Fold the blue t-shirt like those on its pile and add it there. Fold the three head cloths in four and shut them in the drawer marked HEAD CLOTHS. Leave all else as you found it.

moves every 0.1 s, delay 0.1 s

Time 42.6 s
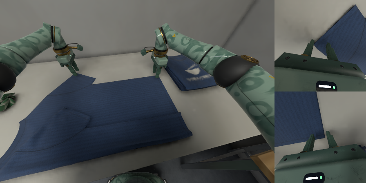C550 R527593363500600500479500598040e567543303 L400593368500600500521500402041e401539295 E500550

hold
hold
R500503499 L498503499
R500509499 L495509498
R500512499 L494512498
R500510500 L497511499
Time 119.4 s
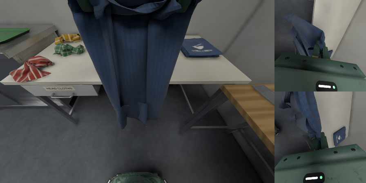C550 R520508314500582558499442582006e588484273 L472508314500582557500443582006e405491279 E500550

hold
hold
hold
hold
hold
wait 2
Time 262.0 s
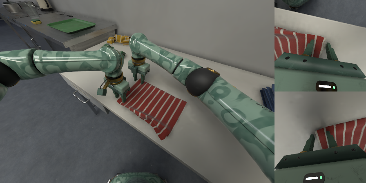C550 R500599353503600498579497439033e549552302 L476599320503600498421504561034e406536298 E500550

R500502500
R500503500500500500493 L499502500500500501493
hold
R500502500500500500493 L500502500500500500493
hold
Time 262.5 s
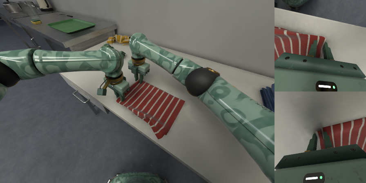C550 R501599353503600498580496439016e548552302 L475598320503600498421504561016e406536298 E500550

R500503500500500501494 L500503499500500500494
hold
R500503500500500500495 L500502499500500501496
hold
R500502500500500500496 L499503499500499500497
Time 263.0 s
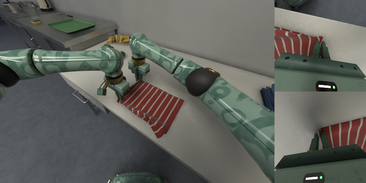C550 R500599353503600498580496440012e549552302 L476598320503600498421503561007e406536298 E500550

hold
R500503500
hold
L499503500500500500497
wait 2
L499502499499500501504
hold
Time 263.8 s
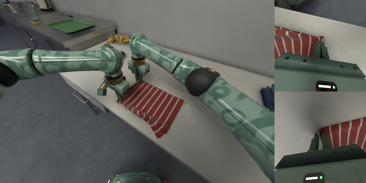C550 R500599353503600498580497440012e549552302 L476598320504600499420504560003e406536298 E500550

hold
hold
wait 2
R500503500500500500490
hold
hold
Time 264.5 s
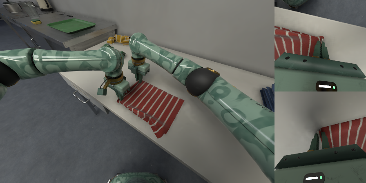C550 R500599353503600498580496440011e549552302 L476598320503600498420503560003e406536298 E500550

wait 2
R501499499500500501500 L499499499501501501500
R502495499501500502500 L500495498501501502500
R503488498502500503500 L502490497502500503500
R504484497502500504500 L503486497502500504500
R503485498502501503500 L503486497502501503500
R502489499501501502500 L502490498501500502500
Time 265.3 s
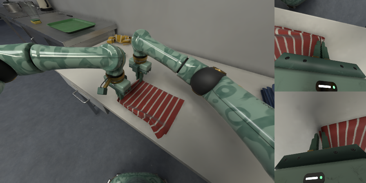C550 R502594352498600501580502440011e555551303 L477593319499600501421498561003e409531298 E500550

R501494499500500501500 L500495499501500501500
L500498499
hold
hold
R503494498501500501500 L503494497500500501500
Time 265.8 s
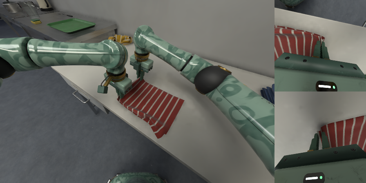C550 R502592352497600501580503439011e556550303 L477592318497600503421496561003e409529298 E500550

R506487495502500502500 L506488495501500502500
R511480491503500503500 L511481492502500503500
R514477488503500503500 L514478490502500504500
R518478486502500503500 L518478487502500504500
R520480485502500504500 L520481485502499504500
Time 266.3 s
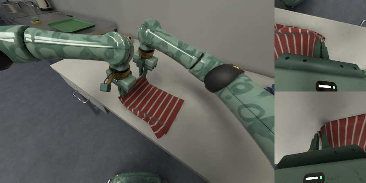C550 R507583348493600506579510440011e568548303 L482583315493600505421491561003e417520299 E500550

R522483484502500504500 L521483484502499504500
R523485483502500503500 L522485483502500504500
R524487482502500503500 L523487483502500503500
R525489481502500504500 L524490482503500503500
R525492481502500504500 L525493481503500503500
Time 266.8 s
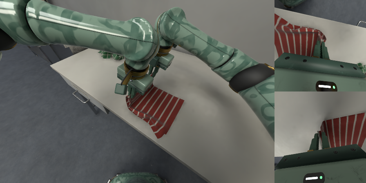C550 R519575339486598511578518440011e587546298 L494575307486599509421483559003e432509298 E500550

R526496481502500504500 L525496481502501504500
R525501481502500504500 L524501482502501504500e533494496
R525505481502500504500 L524505482503500504500e535499496
R525508482502500503500 L524508482503500503500
R525511482502500503500 L523510482503500503500
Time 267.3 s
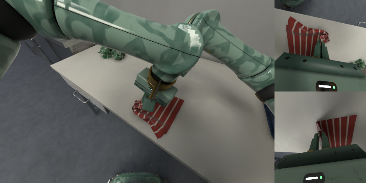C550 R532576330479596516577527441011e603551288 L507576297478597514423474559003e451506296 E500550

R523513483502500504500 L522512483503500504500
R522514483502500504500e526519471 L521514483503500504500
R521516484502500504500 L520516484503500503500
R520519485502500503500 L518519485502500503500
R517522487502500503500 L516522487502500503500
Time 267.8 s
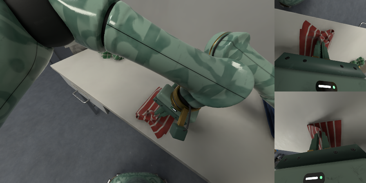C550 R544583321472594520574534443011e617559272 L518583289472594519425466557003e469508290 E500550

R514524490502500502500 L513524489502500502500e520523498
R509522493 L508522493e511532506
R504517496 L504517497e503532509
R501509499500500500500 L501509498e499518506
L500503499e498507503
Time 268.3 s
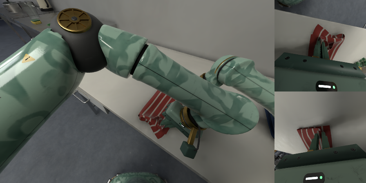C550 R549594317470593522574537444011e621565263 L524594285469593521426463556003e475521292 E500550

hold
hold
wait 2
R500500500
L499500500
hold
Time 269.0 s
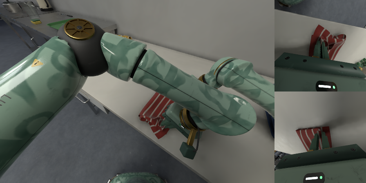C550 R549595317470593522574537444011e621564263 L523595285469593521426463556003e474521292 E500550

L499500499
hold
hold
hold
R504499497499500497523 L503500496498500498527
R508499494496500494500 L507499493496500494500
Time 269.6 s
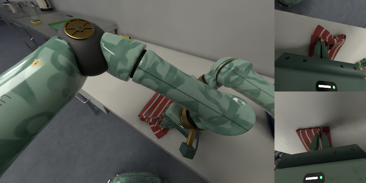C550 R549595317470593521574537444011e621564264 L523595285470593521426463556003e474521292 E500550

R513500491494500491500 L512500489494500491500
R516501488492500489500 L515501487492500489500
R518501486492500488500 L517502486492500488500
R517500487492500489500 L517501486492500489500
R514496490493499490500 L511495489493500490500
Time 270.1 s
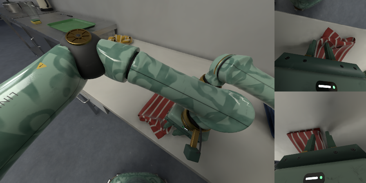C550 R557595311487599510578516440034e622558266 L531595278487599509421484560030e471528295 E500550

R510490494494499492500 L505489494494500492500
R505484497496500494500 L500484497496500494500
R503481499497500496500 L498482499498500496500
R503480499498500497500 L496480500499500498500e490493503
R503480499498500498500 L494481501499500499500
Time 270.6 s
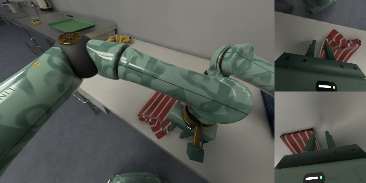C550 R561588309498600502580502440034e621550270 L532588276499600501420498561030e465526298 E500550

R503481500 L492482502499500499500
R504483500 L490483503
R504485500 L488484504
R504486500 L487485504
R503487500 L486487505
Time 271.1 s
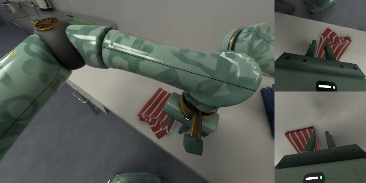C550 R563579309500600500580501440034e621544271 L527579278500600500420500561030e458520299 E500550

R503488500 L485489506
R503490500 L484490507
R503491500 L483491507
R503492500 L483492507
R503493500 L483493507
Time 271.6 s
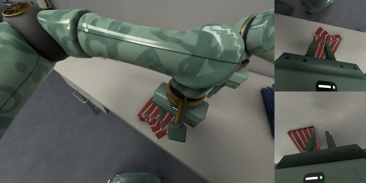C550 R565574310500600500580501440034e622540270 L519574281500600500420500561030e448517300 E500550

R503494501 L482494507e483500502
R503495501 L483495508
R502496500 L486497507
R502497500e501493498 L490498504
L494499501
